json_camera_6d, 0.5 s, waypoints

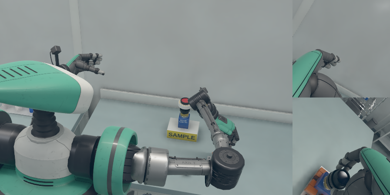R 290 169 1538, -1 83 56, 99 7 -8, 38, tips 15 20 124, 24 73 126, 6 73 125, -10 42 58, -22 40 53. L -170 -122 1497, 96 8 26, 17 57 -81, 96, tips 15 12 123, 21 -106 124, 4 -106 125, -13 -107 122, -28 -104 102. Base. Camera 1126, 1 -82 -57
{"right": {"position": [0.290, 0.169, 1.538], "rotation": [0.105, -0.555, 0.826, 0.994, 0.066, -0.082], "gripper": 0.038, "thumb": [0.015, 0.020, 0.124], "index": [0.024, 0.073, 0.126], "middle": [0.006, 0.073, 0.125], "ring": [-0.010, 0.042, 0.058], "little": [-0.022, 0.040, 0.053]}, "left": {"position": [-0.170, -0.122, 1.497], "rotation": [0.212, -0.821, -0.530, 0.174, 0.566, -0.806], "gripper": 0.096, "thumb": [0.015, 0.012, 0.123], "index": [0.021, -0.106, 0.124], "middle": [0.004, -0.106, 0.125], "ring": [-0.013, -0.107, 0.122], "little": [-0.028, -0.104, 0.102]}, "base": [0.000, 0.000, 0.000]}

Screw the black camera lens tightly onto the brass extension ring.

{"right": {"position": [0.292, 0.170, 1.536], "rotation": [-0.804, -0.334, 0.492, 0.595, -0.448, 0.668], "gripper": 0.050, "thumb": [0.014, 0.015, 0.124], "index": [0.024, 0.080, 0.126], "middle": [0.006, 0.080, 0.126], "ring": [-0.010, 0.041, 0.063], "little": [-0.022, 0.040, 0.056]}, "left": {"position": [-0.170, -0.122, 1.497], "rotation": [0.212, -0.821, -0.530, 0.174, 0.566, -0.806], "gripper": 0.096, "thumb": [0.015, 0.012, 0.123], "index": [0.021, -0.106, 0.124], "middle": [0.004, -0.106, 0.125], "ring": [-0.013, -0.107, 0.122], "little": [-0.028, -0.104, 0.102]}, "base": [0.000, 0.000, 0.000]}
